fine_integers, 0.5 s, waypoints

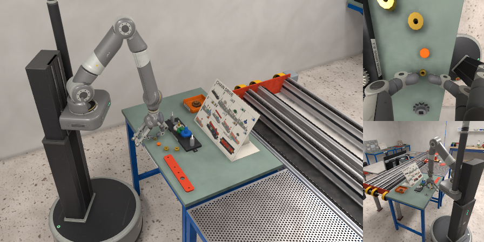R 410 93 22, 0 0 -100, -84 -54 0, 18, tips 0 -22 158, 30 123 158, 0 19 160, -30 122 159. Base. Camera 704 -1501 1352, -7 80 -60, 100 9 0
41017,9293,2247,-27531,15093,77,1787,0,-2184,15797,3034,12342,15822,0,1933,16028,-3035,12192,15946,0,0,0

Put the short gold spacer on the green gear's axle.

41143,9301,1053,-27527,15091,72,1631,0,-1979,15799,3034,12427,15746,0,1736,16024,-3034,12526,15578,4,4,-2
